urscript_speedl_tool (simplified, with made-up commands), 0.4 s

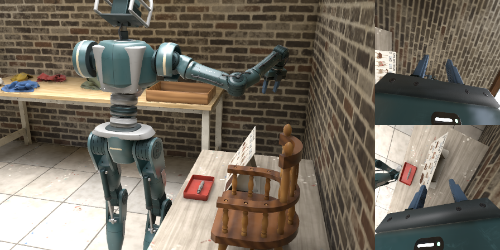R 417 413 1777, -12 94 31, 92 -1 39, 56. L -56 338 2283, 100 0 3, 0 -100 0, 44. Base. Camera 965, 0 32 95, 100 0 0

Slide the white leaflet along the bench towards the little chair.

right: speedl(in_tool([0.000, 0.000, 0.000, 0.00, 0.00, 0.00]), a=5)
right: rq_move(125)
left: speedl(in_tool([0.000, 0.000, 0.000, 0.00, 0.00, 0.00]), a=5)
left: rq_move(153)
set_base([0.060, -0.004, 0.062])
